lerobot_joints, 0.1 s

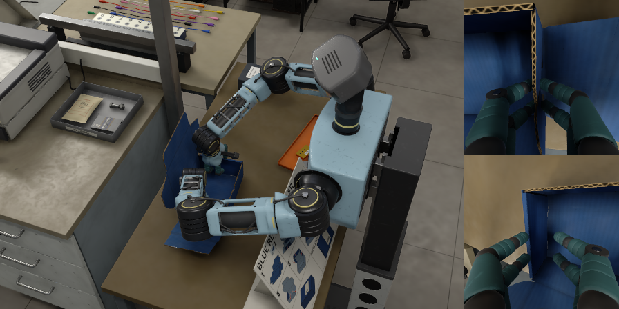R joints 78 18 -106 79 69 -90 -30, 492 -142 87, 5 -41 -91, -11 90 -42, 35, tips 18 -26 131, 19 25 131, -19 25 131, -19 -25 131. L joints 79 21 -114 83 81 -57 -19, 473 67 30, 4 -6 -100, -7 100 -6, 0, tips 18 3 129, 19 -11 129, -19 -9 130, -19 5 127. Torso joints 773. Base. Camera -106 1017 1491, 29 -62 -72, -92 -39 -4
{"right_j1.pos": 78.4, "right_j2.pos": 17.7, "right_j3.pos": -105.8, "right_j4.pos": 79.2, "right_j5.pos": 69.4, "right_j6.pos": -90.3, "right_j7.pos": -30.1, "right_grip.pos": 31, "right_thumb_x.pos": 18.2, "right_thumb_y.pos": -25.6, "right_thumb_z.pos": 130.7, "right_index_x.pos": 18.6, "right_index_y.pos": 25.1, "right_index_z.pos": 130.6, "right_middle_x.pos": -18.6, "right_middle_y.pos": 25.4, "right_middle_z.pos": 130.6, "right_ring_x.pos": -18.6, "right_ring_y.pos": -25.3, "right_ring_z.pos": 130.6, "left_j1.pos": 79.3, "left_j2.pos": 20.8, "left_j3.pos": -114.4, "left_j4.pos": 82.8, "left_j5.pos": 81.4, "left_j6.pos": -57.0, "left_j7.pos": -19.0, "left_grip.pos": 0, "left_thumb_x.pos": 17.9, "left_thumb_y.pos": 2.9, "left_thumb_z.pos": 128.7, "left_index_x.pos": 18.6, "left_index_y.pos": -10.7, "left_index_z.pos": 129.1, "left_middle_x.pos": -18.6, "left_middle_y.pos": -8.7, "left_middle_z.pos": 129.7, "left_ring_x.pos": -18.6, "left_ring_y.pos": 5.4, "left_ring_z.pos": 127.4, "t1.pos": 773.3, "forward.pos": 0.0, "left.pos": 0.0, "turn_left.pos": 0.0}

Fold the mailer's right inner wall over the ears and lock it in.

{"right_j1.pos": 77.8, "right_j2.pos": 15.0, "right_j3.pos": -108.0, "right_j4.pos": 76.0, "right_j5.pos": 69.2, "right_j6.pos": -89.5, "right_j7.pos": -29.7, "right_grip.pos": 31, "right_thumb_x.pos": 18.3, "right_thumb_y.pos": -25.0, "right_thumb_z.pos": 130.3, "right_index_x.pos": 18.6, "right_index_y.pos": 25.2, "right_index_z.pos": 130.8, "right_middle_x.pos": -18.6, "right_middle_y.pos": 25.3, "right_middle_z.pos": 130.7, "right_ring_x.pos": -18.6, "right_ring_y.pos": -26.0, "right_ring_z.pos": 130.8, "left_j1.pos": 78.7, "left_j2.pos": 20.4, "left_j3.pos": -114.6, "left_j4.pos": 81.8, "left_j5.pos": 81.4, "left_j6.pos": -56.7, "left_j7.pos": -19.4, "left_grip.pos": 0, "left_thumb_x.pos": 18.7, "left_thumb_y.pos": -7.7, "left_thumb_z.pos": 123.2, "left_index_x.pos": 18.6, "left_index_y.pos": 2.7, "left_index_z.pos": 123.5, "left_middle_x.pos": -18.6, "left_middle_y.pos": 2.3, "left_middle_z.pos": 125.0, "left_ring_x.pos": -18.6, "left_ring_y.pos": -2.7, "left_ring_z.pos": 123.9, "t1.pos": 773.8, "forward.pos": 0.0, "left.pos": 0.0, "turn_left.pos": 0.0}
